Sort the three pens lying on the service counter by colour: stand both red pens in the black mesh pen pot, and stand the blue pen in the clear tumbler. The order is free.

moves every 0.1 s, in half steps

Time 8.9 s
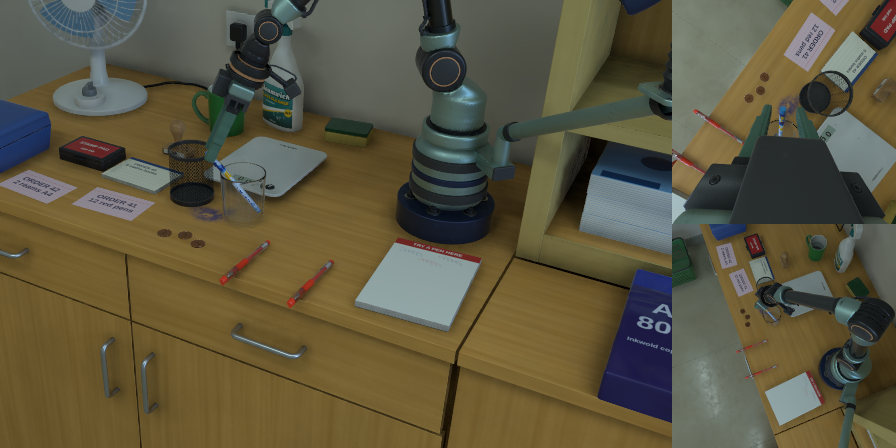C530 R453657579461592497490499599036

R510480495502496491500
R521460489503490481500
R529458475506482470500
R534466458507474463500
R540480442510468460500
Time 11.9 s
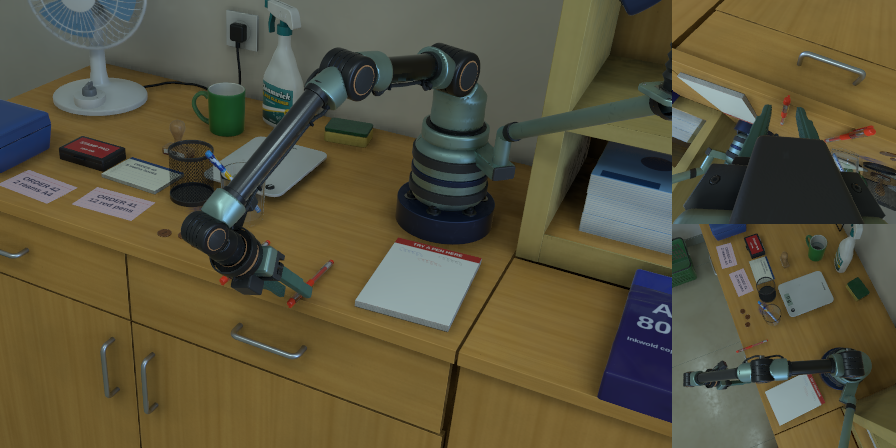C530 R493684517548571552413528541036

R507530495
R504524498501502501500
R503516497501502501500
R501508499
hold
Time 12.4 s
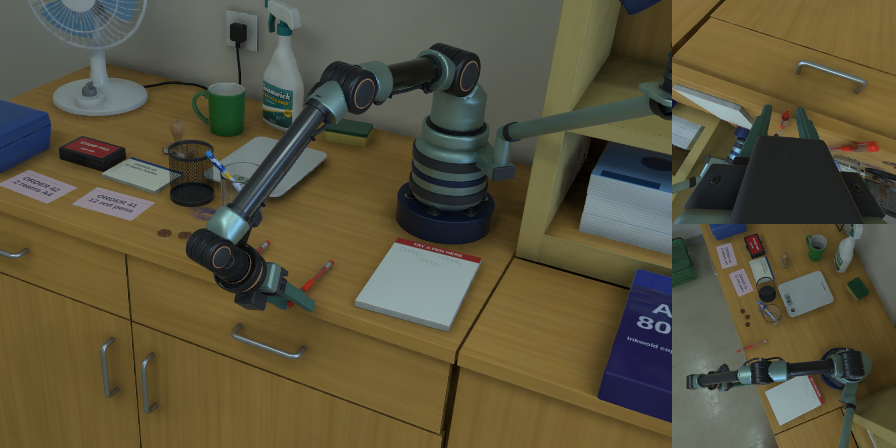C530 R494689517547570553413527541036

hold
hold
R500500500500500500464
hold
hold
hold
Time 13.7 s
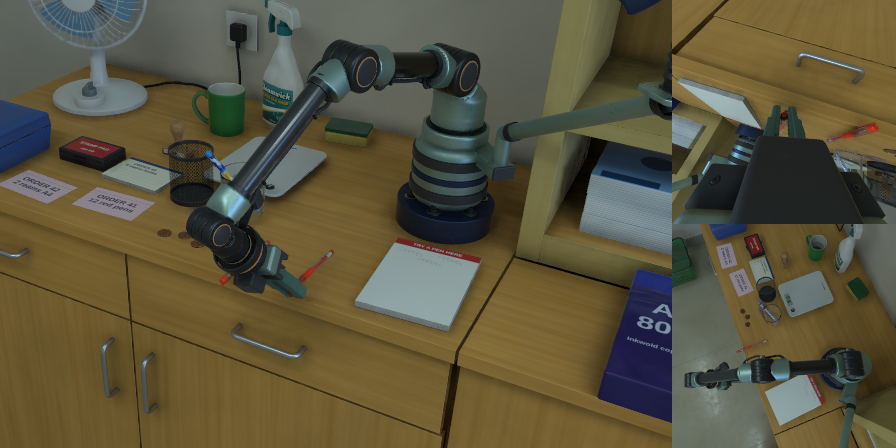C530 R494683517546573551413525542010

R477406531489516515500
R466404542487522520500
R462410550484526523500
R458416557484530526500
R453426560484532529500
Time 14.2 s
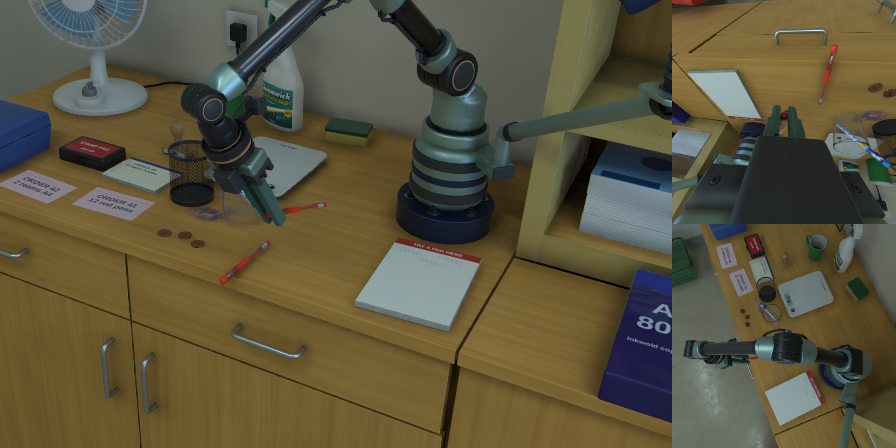C530 R483657532537589528421514560010

R449432564484534529500
R449438564486534530500
R448442566487536532500
R446448567487536532500
R442454572489536533500
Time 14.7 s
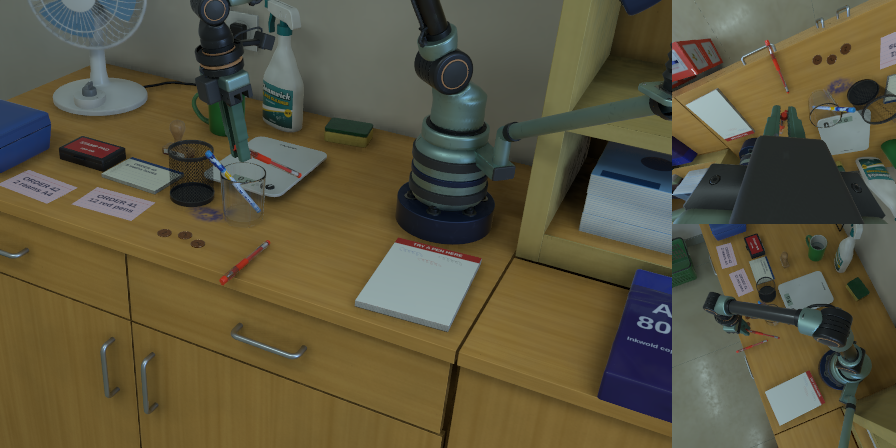C530 R470643549517598508440504580010

R439458575489538533500
R438464576490538532500
R435466582491538533500
R433470588493536534500
R432474592493536534500
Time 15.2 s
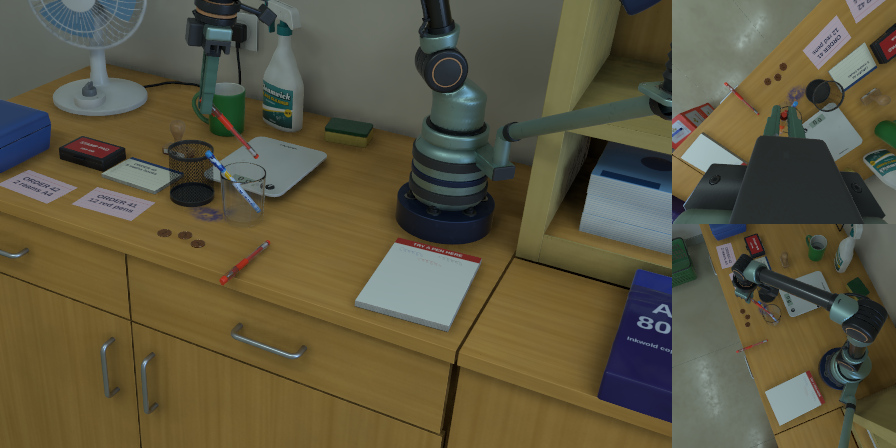C530 R451632573484599498474498596010

R432480598496536534500
R432486600497534533500
R435492598497530530500
R441498590498526526500
R456502571499518518500
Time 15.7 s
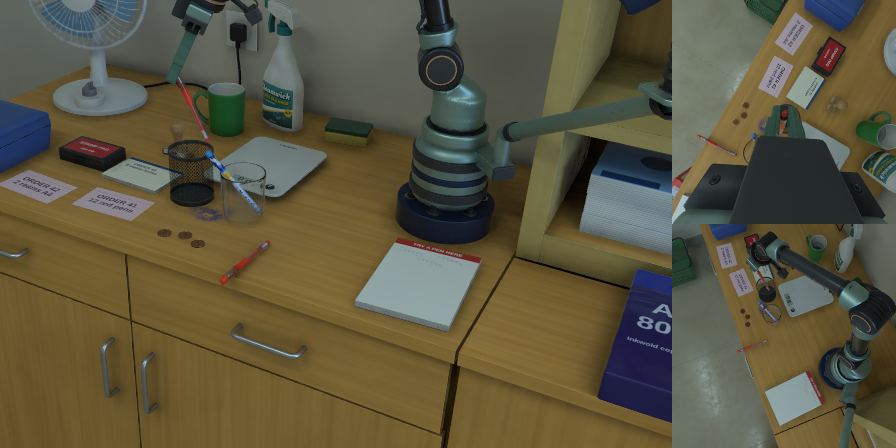C530 R435630596459591503502498600010

R469504548500512511500
R484504526500506506500
hold
R500500503
hold
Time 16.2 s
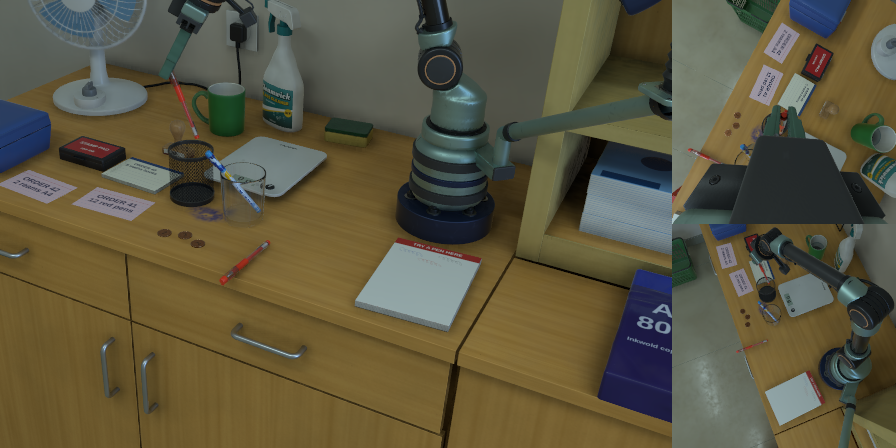C530 R432630601455589504506498600010

hold
R500516500
R499534501
R499550501
R500560500
R500564500
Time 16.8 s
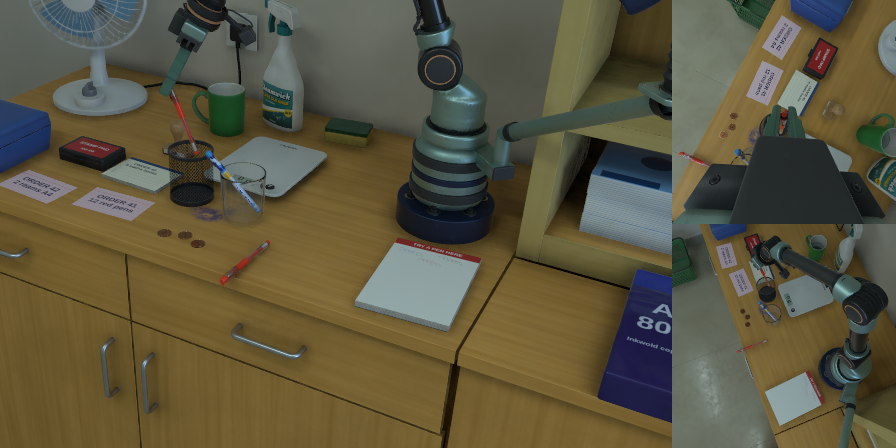C530 R431640601455589505506498600010

R500560500
R500552500
R500544500
R503536500
R501530501
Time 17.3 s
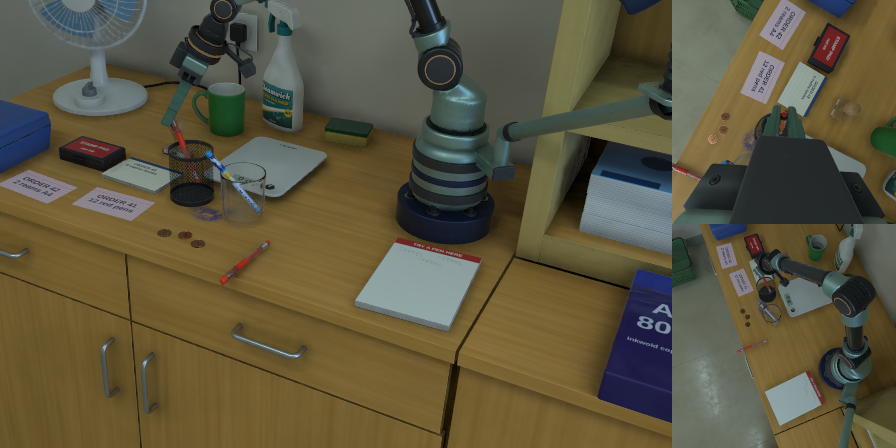C530 R431654601456589505506498600010

R500522500
R500516500
hold
hold
hold
R500500500500500500526
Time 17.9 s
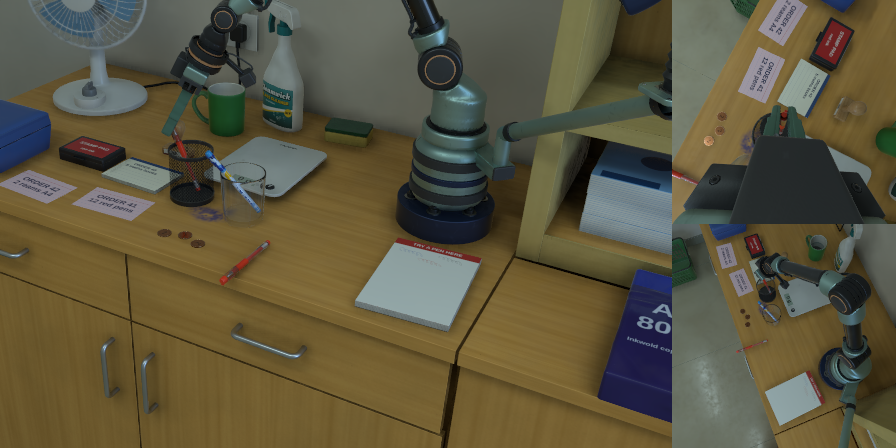C530 R431657601455589505506498600010

hold
hold
hold
hold
hold
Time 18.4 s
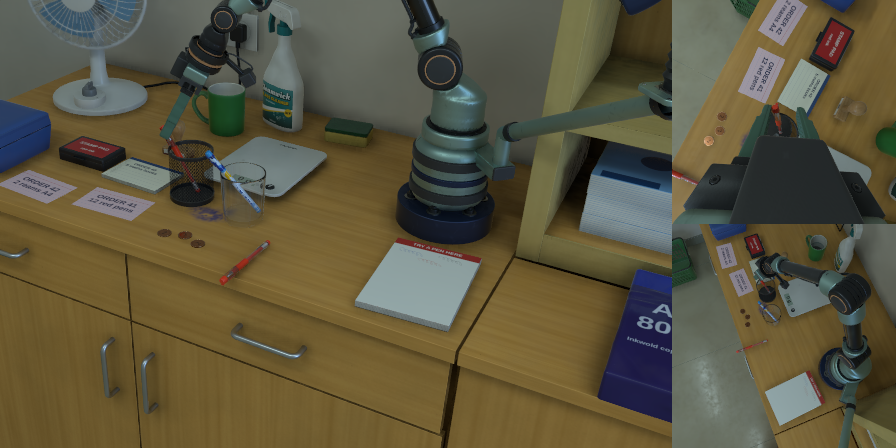C530 R431657601455589505506498600036

R510478495501496493500
R516458488502490483500
R520450472505480474500
R526454456503472467500
R529466442504468463500
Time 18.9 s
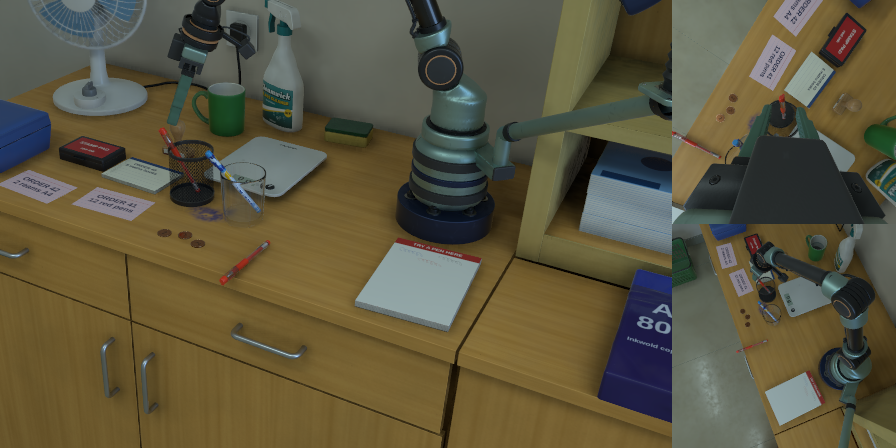C530 R436647596471596502492496600036

R530480432504464463500
R532492424503462464500
R533500419503460467500
R533508417503460467500
R533512417503460467500
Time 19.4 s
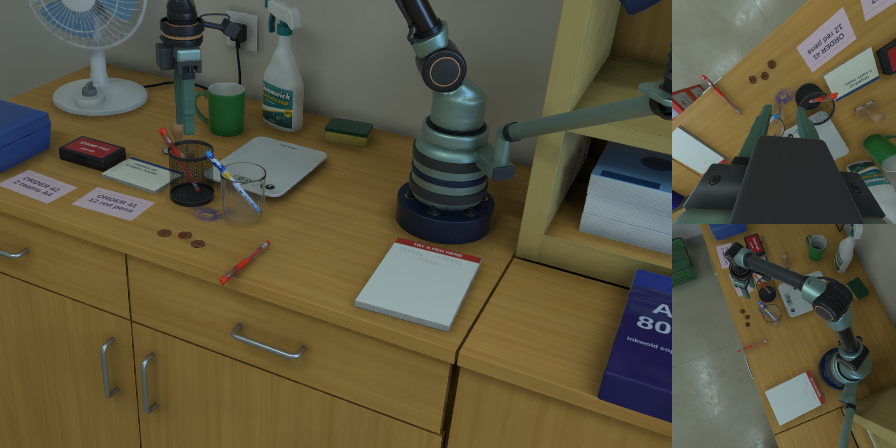C530 R445645576503600500457501590036

R533518417503460470500
R533522419503460470500
R534526422504460469500
R532530424504460469500
R531538425504460469500
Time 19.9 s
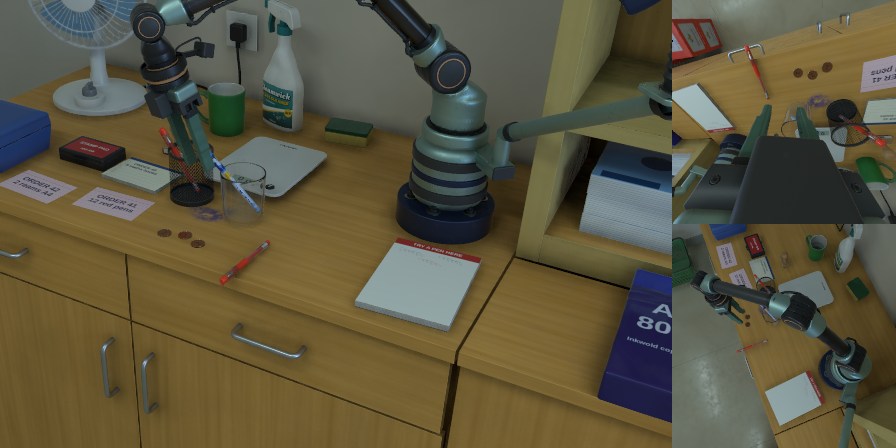C530 R453650555528596509431514571036

R531548428504462469500
R531560434504464469500
R527570441503466470500
R521574454503472473500
R514574464503480479500
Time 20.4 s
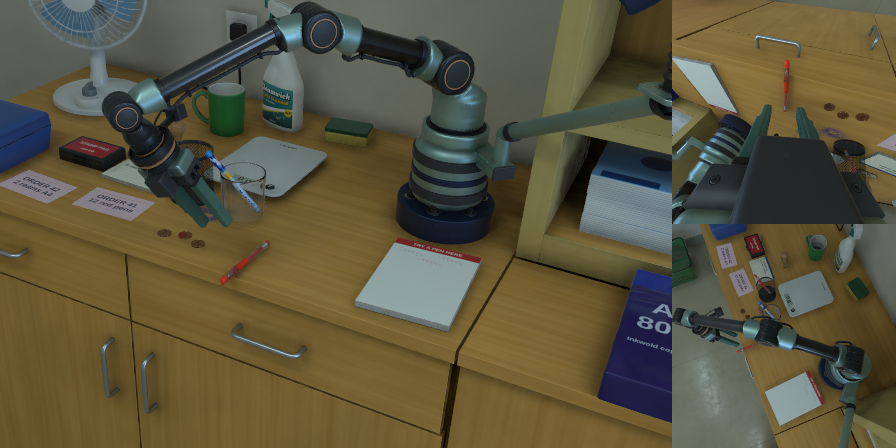C530 R462667535550582527418535544036

R510560477502486486500
R505544486500492492500
R500524494500496497500
hold
R499502501500500500500
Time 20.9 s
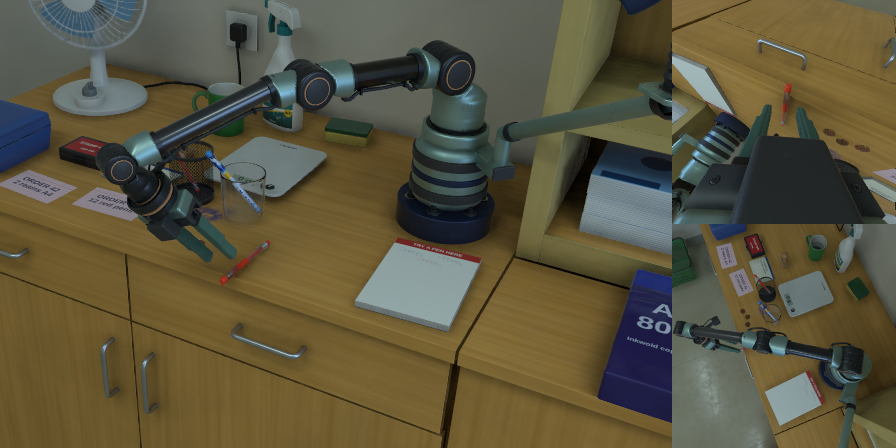C530 R464677531554578532417541539036

hold
hold
R503510497
R507522495
R511532494501498501500
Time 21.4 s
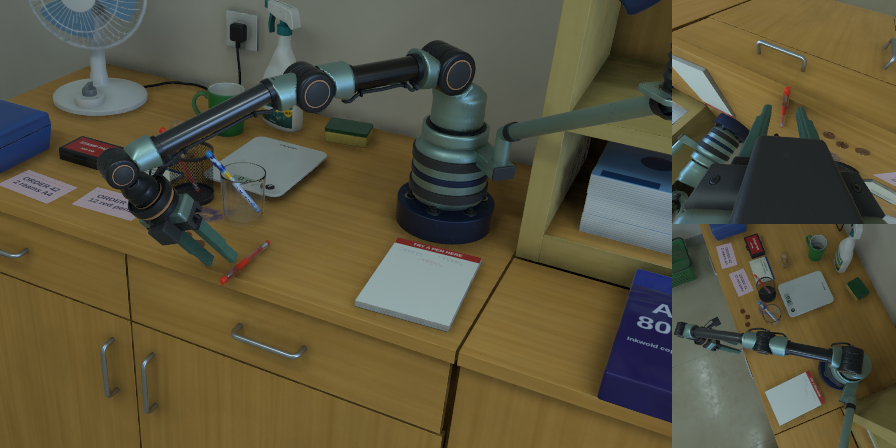C530 R464679531554578533417541539036

R514538491
R512536492501500501500
R511530494
R507522495501502501500
R506514497501502501500
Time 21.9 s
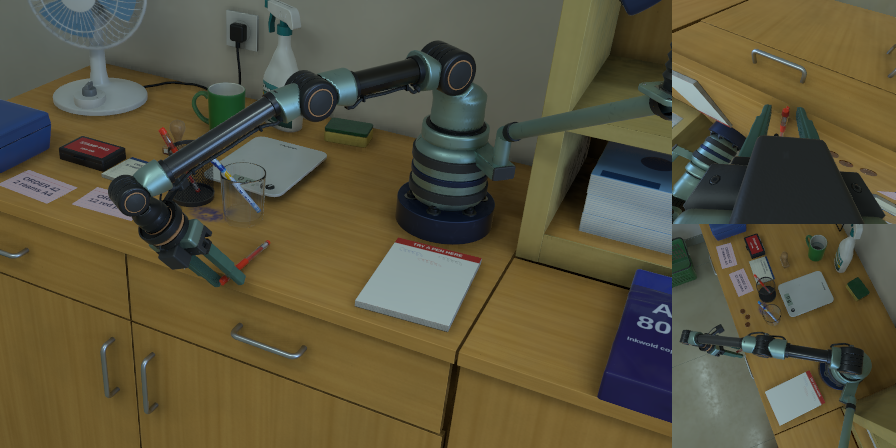C530 R467687529553578534417539539036

R501506499
R500502500500500500500
hold
hold
R500500500500500500464
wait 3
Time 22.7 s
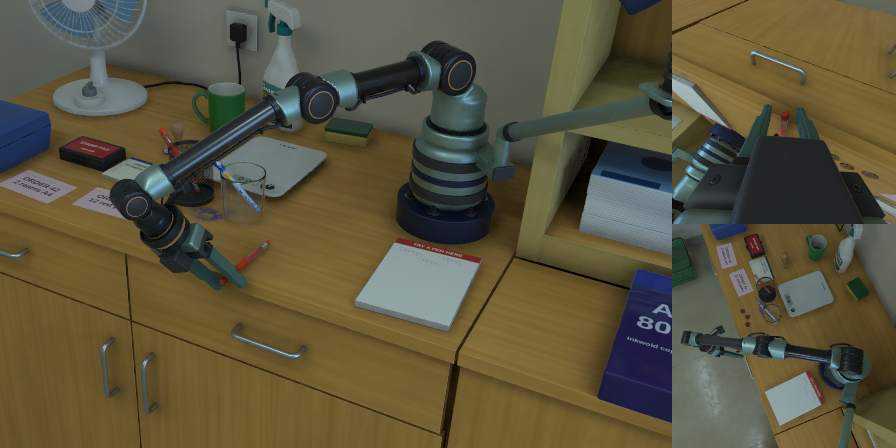C530 R468689529553578534417539539036

hold
hold
hold
hold
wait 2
R499476501500502503500
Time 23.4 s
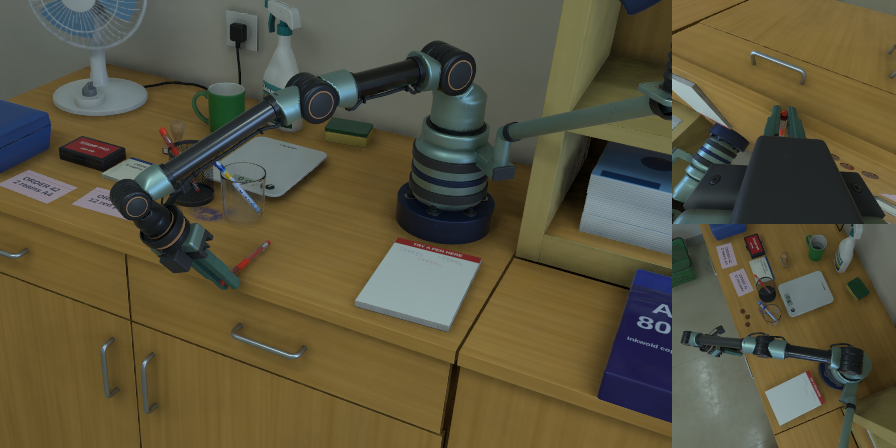C530 R468689529553578534417539539010

R496450504499506507500
R491428513499512513500
R490418523498518517500
R487416534498524523500
R483416542497532527500
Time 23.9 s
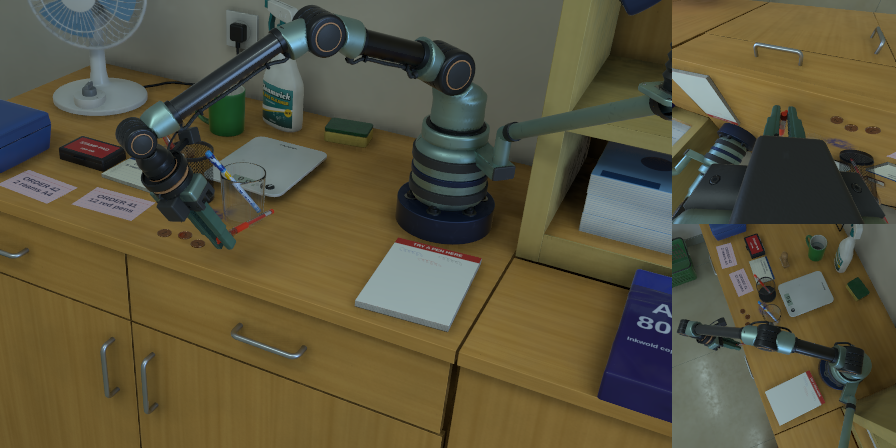C530 R465671534545585526418528550010

R481422548497536530500
R479430549497536530500
R478438550497538530500
R477444552497540530500
R477450552496540528500
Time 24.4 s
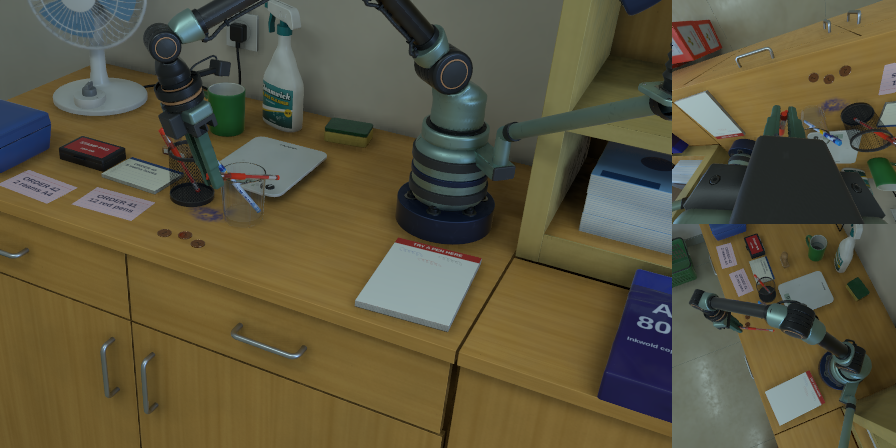C530 R459653548525596510435509576010

R477452552496538528500
R478456553494538527500
R475460556494540527500
R474464558494542527500
R474466558494542527500
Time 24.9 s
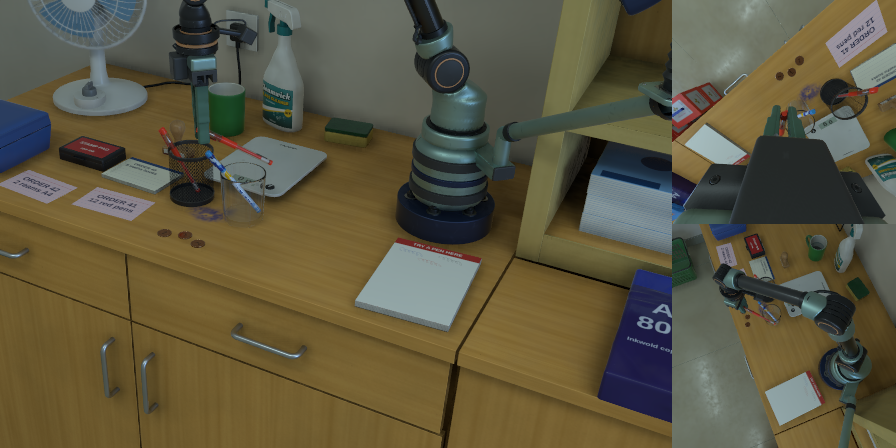C530 R452641563501600500466500594010

R474470561494540527500
R474472563494540527500
R473474568493540529500
R472476569493540529500
R472478572493540529500
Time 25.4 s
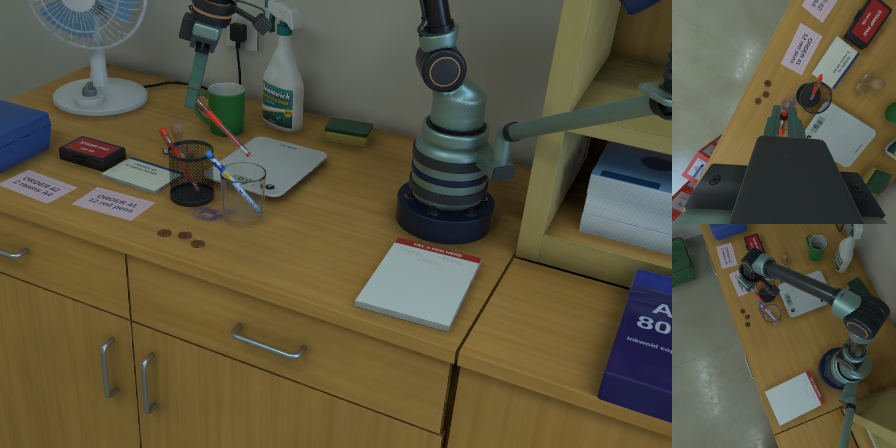C530 R446634578476597498500502600010

R472480575491540527500
R472484578491540527500
R471488582493538529500
R474494579493536526500
R478498575494532521500
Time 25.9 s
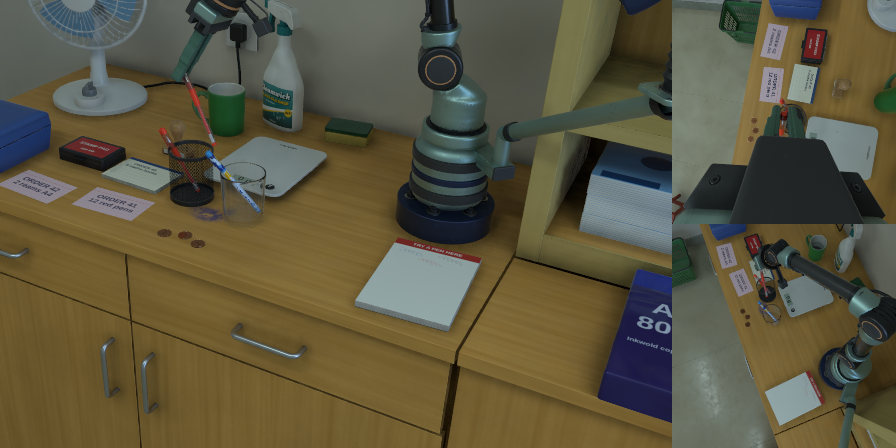C530 R437630600451587505537516592010

R481500562495524517500
R488502546498516511500
R494502527499510507500
R498502511
hold
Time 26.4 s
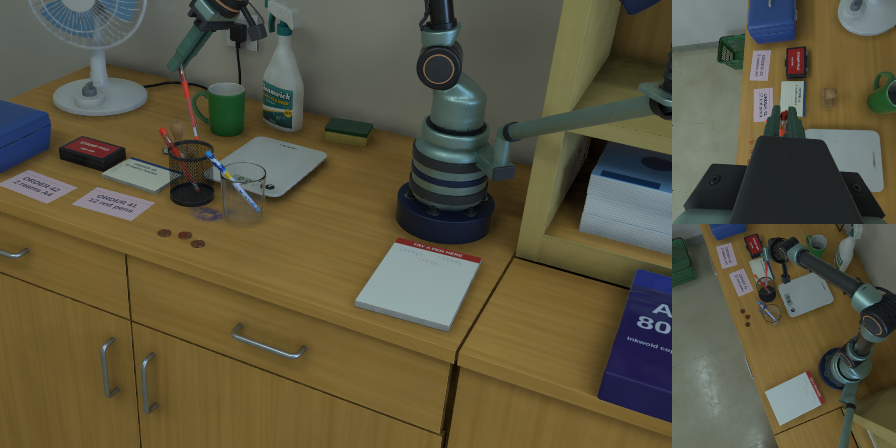C530 R434631610443582510547523585010

hold
R510510498503500508500
R517524496504500517500
R522540496505500524500
R525554496505500524500
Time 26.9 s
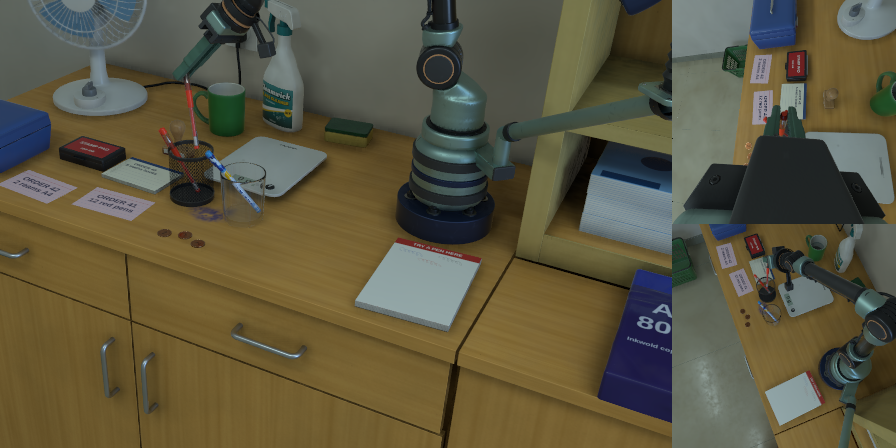C530 R437636609435575511545526586010

R521560498502500518500
R513560498502500510500
R504556498
R501550499
R500540500
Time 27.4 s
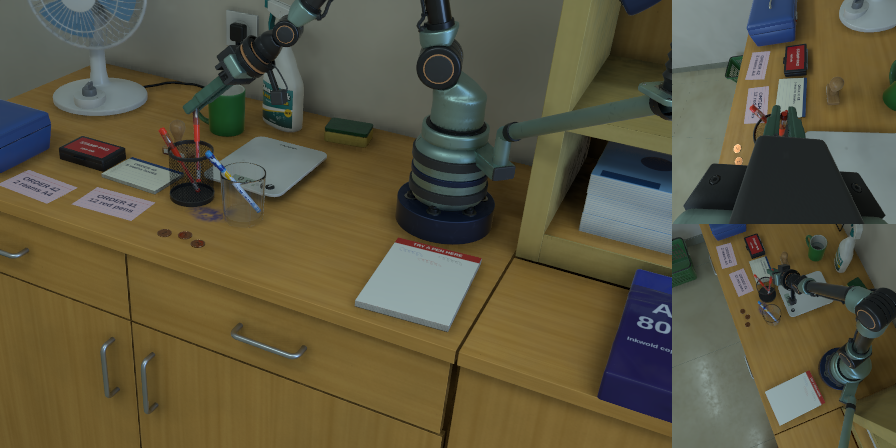C530 R440651609428568513542528586010

R500532500
R500524500
R500516500
R500508500
hold
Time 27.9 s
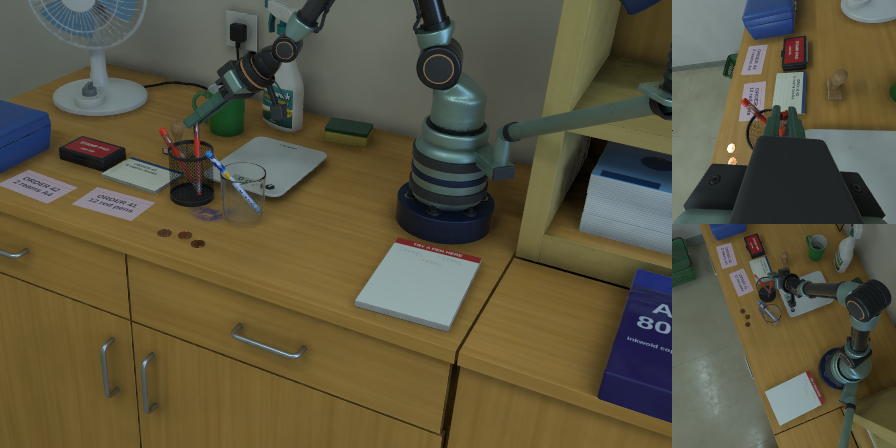C530 R440657609428568513542528586010

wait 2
R500500500499500501526
hold
R503500500500500500500
hold
R500500500
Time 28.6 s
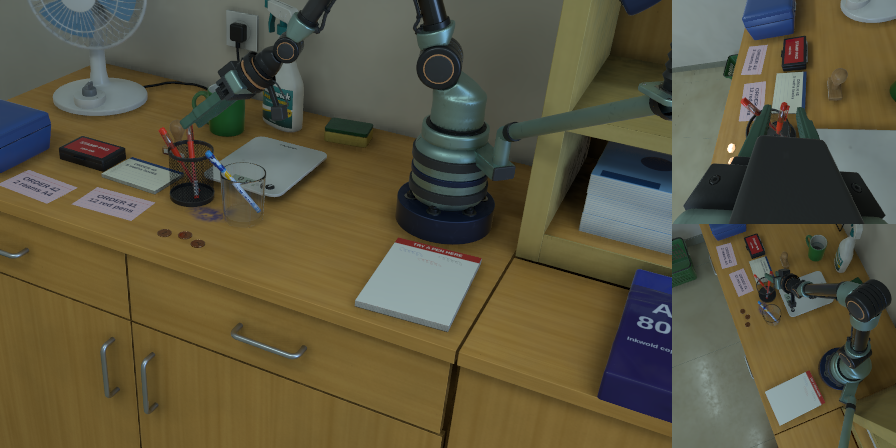C530 R440657609428568513542528586036

hold
hold
hold
R503482500
R506462500498500496500
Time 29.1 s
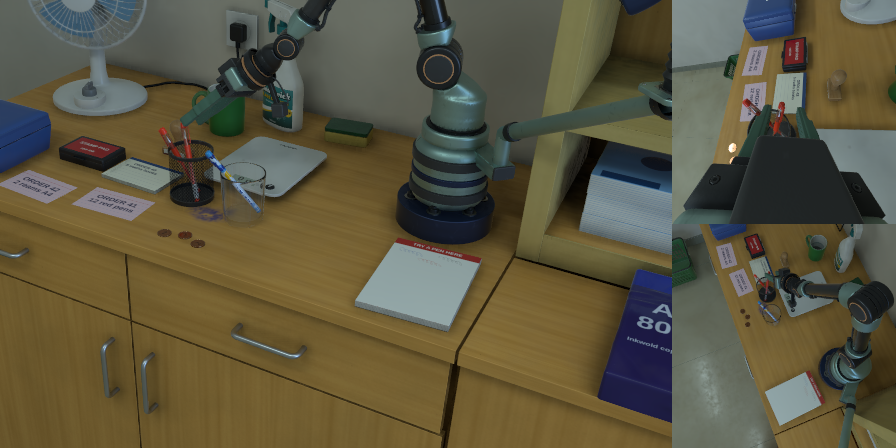C530 R441654609428568513542528586036

R507444498498500493500
R510432498500500492500
R513432498498500490500
R513440498498500490500
R510456498498500493500
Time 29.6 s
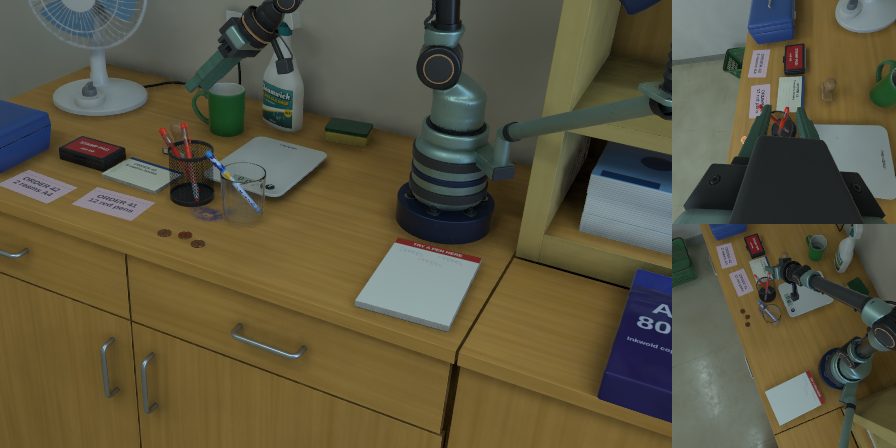C530 R444638608434574512544526586036

R507470498498500496500
R503484500
hold
hold
hold
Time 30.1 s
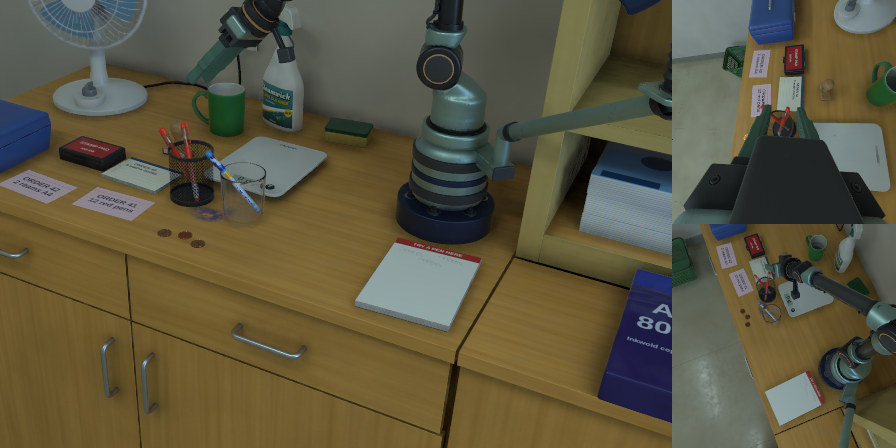C530 R444635608435575512545526586036

hold
hold
hold
hold
hold
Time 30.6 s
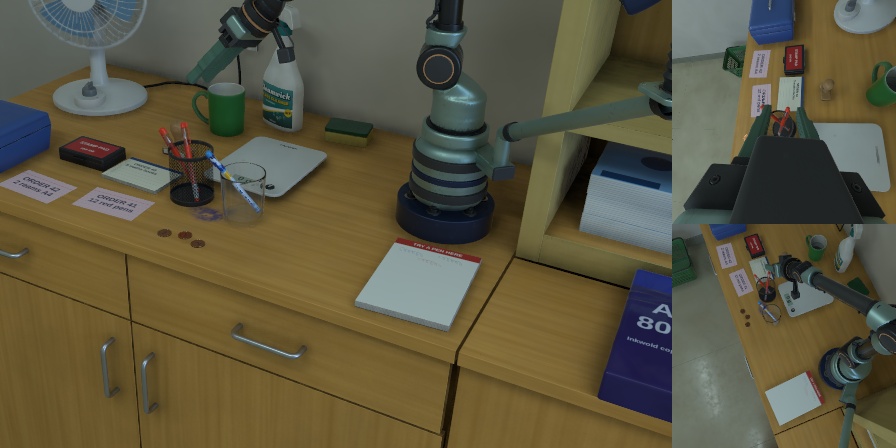C530 R444635608435575512545526586036

done
